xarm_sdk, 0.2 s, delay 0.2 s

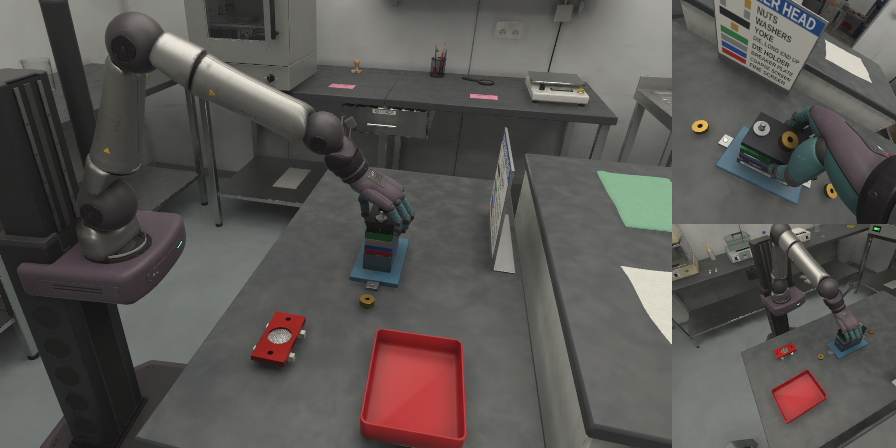R 635 51 101, 2 24 -97, 100 -10 0, 50, tips 16 15 124, 20 80 125, 4 80 125, -12 79 122, -28 79 109. Base. Camera 647 -813 573, -11 87 -49, 99 13 1
arm.set_servo_cartesian([635.3, 51.2, 101.3, -179.9, -14.2, 84.5])
arm.set_gripper_position(441)
arm.move_thumb(15.7, 15.0, 124.4)
arm.move_index(20.4, 79.8, 125.2)
arm.move_middle(3.9, 80.0, 124.9)
arm.move_ring(-12.4, 79.4, 121.8)
arm.move_little(-28.0, 78.7, 108.8)
base.move(0.0, 0.0, 0.0)

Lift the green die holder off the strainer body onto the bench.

arm.set_servo_cartesian([636.0, 51.3, 146.6, -179.9, -14.2, 84.3])
arm.set_gripper_position(309)
arm.move_thumb(18.4, 53.7, 112.4)
arm.move_index(20.0, 59.7, 121.2)
arm.move_middle(4.1, 70.9, 122.9)
arm.move_ring(-12.0, 73.5, 121.0)
arm.move_little(-27.1, 75.9, 109.0)
base.move(-0.1, -0.1, 0.0)
